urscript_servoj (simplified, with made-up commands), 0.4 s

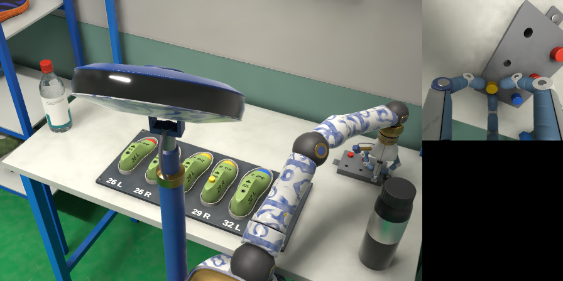R joints 3 55 -45 52 36 84 -37, 621 -218 24, 0 0 -100, 100 -1 0, 29, tips 0 -23 132, 20 11 132, -20 12 132. Torso joints 506. Base. Camera -655 -212 1156, 69 32 -65, 42 -91 1
servoj([0.0513, 0.9633, -0.7862, 0.9070, 0.6252, 1.4698, -0.6400])
rq_move(202)
set_thumb([0.000, -0.023, 0.132])
set_index([0.020, 0.011, 0.132])
set_middle([-0.020, 0.012, 0.132])
set_torso([0.506])
set_base([0.000, 0.000, 0.0000])

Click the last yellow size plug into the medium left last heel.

servoj([0.0506, 0.9624, -0.7866, 0.9082, 0.6248, 1.4692, -0.6397])
rq_move(220)
set_thumb([0.000, -0.017, 0.132])
set_index([0.016, 0.009, 0.132])
set_middle([-0.016, 0.010, 0.132])
